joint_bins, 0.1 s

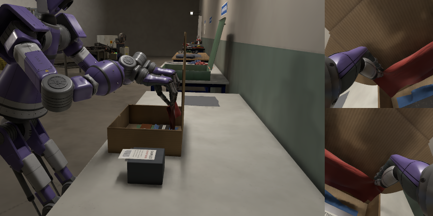R joints 70 36 -56 109 8 -72 60, 606 -114 998, 42 0 -91, 91 0 42, 0, tips 14 37 125, 22 48 125, 4 48 125, -13 47 122. L joints 53 21 -31 109 0 -73 36, 606 115 998, 42 0 -91, -91 0 -42, 0, tips 14 -38 125, 22 -49 125, 4 -49 126, -13 -47 121. Torso joints 468. Base. Camera 673 -1183 1251, -9 96 -25, 100 10 1

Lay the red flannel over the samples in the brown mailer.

126 127 126 123 124 133 130 0 128 128 128 128 128 128 128 128 128 128 128 128 127 127 127 123 126 134 129 0 128 128 128 128 128 128 128 128 128 128 128 128 128 128 128 128
